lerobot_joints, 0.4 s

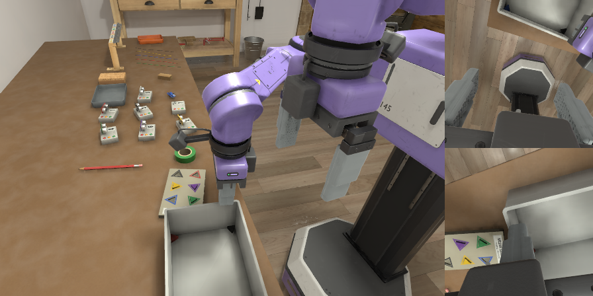R joints 98 -12 86 30 61 114 18, 619 41 116, 2 0 -100, 25 97 1, 0. L joints 147 11 32 67 9 -107 57, 562 169 299, 0 0 -100, 0 -100 0, 94. Torso joints 649. Camera 763 374 520, -29 -74 -61, -94 35 2
{"right_j1.pos": 97.5, "right_j2.pos": -11.7, "right_j3.pos": 86.0, "right_j4.pos": 29.7, "right_j5.pos": 60.6, "right_j6.pos": 113.6, "right_j7.pos": 18.3, "right_grip.pos": 0, "left_j1.pos": 146.5, "left_j2.pos": 11.4, "left_j3.pos": 31.7, "left_j4.pos": 66.6, "left_j5.pos": 8.7, "left_j6.pos": -107.4, "left_j7.pos": 57.4, "left_grip.pos": 100, "t1.pos": 649.2}

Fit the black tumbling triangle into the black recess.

{"right_j1.pos": 97.2, "right_j2.pos": -15.8, "right_j3.pos": 85.5, "right_j4.pos": 24.1, "right_j5.pos": 61.0, "right_j6.pos": 113.7, "right_j7.pos": 12.8, "right_grip.pos": 0, "left_j1.pos": 146.5, "left_j2.pos": 11.4, "left_j3.pos": 31.7, "left_j4.pos": 66.6, "left_j5.pos": 8.8, "left_j6.pos": -107.4, "left_j7.pos": 57.4, "left_grip.pos": 100, "t1.pos": 649.2}
